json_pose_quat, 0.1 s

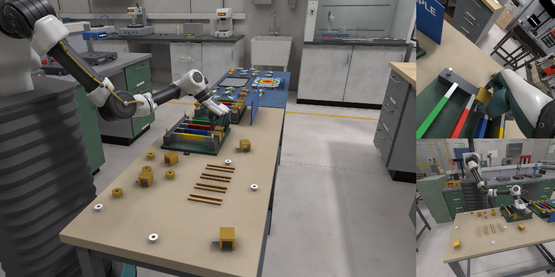R 479 -509 909, 1 1 -100, 27 -96 -1, 18, tips 15 23 124, 15 67 125, 7 45 63, -10 43 56, -22 41 51. Base. Camera -467 -1042 1381, 77 48 -43, 52 -85 -1
{"arm": {"position": [0.479, -0.509, 0.909], "rotation": [0.003, -0.991, -0.136, -0.007], "gripper": 0.018, "thumb": [0.015, 0.023, 0.124], "index": [0.015, 0.067, 0.125], "middle": [0.007, 0.045, 0.063], "ring": [-0.010, 0.043, 0.056], "little": [-0.022, 0.041, 0.051]}, "base": [0.000, 0.000, 0.000]}

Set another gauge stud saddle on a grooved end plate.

{"arm": {"position": [0.478, -0.509, 0.908], "gripper": 0.004, "thumb": [0.016, 0.027, 0.123], "index": [0.015, 0.063, 0.124], "ring": [-0.010, 0.044, 0.056], "little": [-0.021, 0.041, 0.051]}}
